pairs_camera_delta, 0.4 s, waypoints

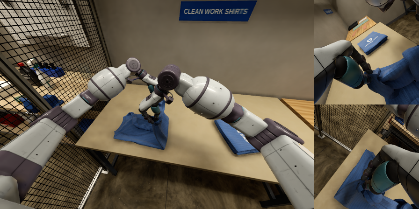R -21 82 558, 20 75 63, -97 7 23, 0, tips 17 47 153, 30 63 154, 6 65 155. L 14 -45 696, 21 75 62, -97 7 24, 0, tips 21 -50 153, 33 -67 156, 6 -57 152. Base. Head 10 42. Camera 680, 0 -74 -67

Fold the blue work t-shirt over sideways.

R: position x=-17 y=+0 z=+5 rotation rx=+0.0 ry=+0.8 rz=-0.9 thumb thumb_x=+9 thumb_y=+34 thumb_z=-15 index index_x=-1 index_y=-19 index_z=-9 middle middle_x=+1 middle_y=-13 middle_z=-6 | L: position x=-17 y=+0 z=+5 rotation rx=+0.1 ry=+0.8 rz=-0.9 thumb thumb_x=+4 thumb_y=-32 thumb_z=-15 index index_x=-4 index_y=+24 index_z=-11 middle middle_x=+1 middle_y=+5 middle_z=-3 | base forward=+0 left=+0 turn_left=+0.0
